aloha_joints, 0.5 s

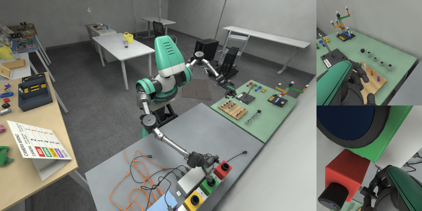R joints 90 29 -75 43 -57 72 -72, 706 -111 976, 22 97 -6, -2 -5 -100, 1, tips 19 33 107, 19 53 108, 7 45 62, -10 43 56, -22 42 51. L joints 60 117 -55 131 -121 54 -69, 440 470 990, 44 -20 -88, -42 -91 0, 14, tips 17 -27 107, 17 -68 108, 6 -43 74, -10 -40 66, -21 -39 59. Torso joints 213. Base. Camera 780 -636 1748, -58 46 -68, 60 80 2
[1.051, 2.034, -0.956, 2.280, -2.111, 0.951, -1.201, 0.14, 0.017, -0.027, 0.107, 0.017, -0.068, 0.108, 0.006, -0.043, 0.074, -0.010, -0.040, 0.066, -0.021, -0.039, 0.059, 1.571, 0.501, -1.310, 0.746, -0.989, 1.248, -1.250, 0.01, 0.019, 0.033, 0.107, 0.019, 0.053, 0.108, 0.007, 0.045, 0.062, -0.010, 0.043, 0.056, -0.022, 0.042, 0.051, 0.213, 0.000, 0.000, 0.000]

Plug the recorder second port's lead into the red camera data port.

[1.051, 2.034, -0.956, 2.280, -2.111, 0.951, -1.201, 0.14, 0.017, -0.027, 0.107, 0.017, -0.068, 0.108, 0.006, -0.043, 0.074, -0.010, -0.040, 0.066, -0.021, -0.039, 0.059, 1.570, 0.490, -1.309, 0.731, -0.988, 1.255, -1.260, 0.00, 0.019, 0.035, 0.105, 0.021, 0.044, 0.103, 0.007, 0.045, 0.062, -0.010, 0.043, 0.055, -0.021, 0.041, 0.051, 0.213, 0.000, 0.000, 0.000]
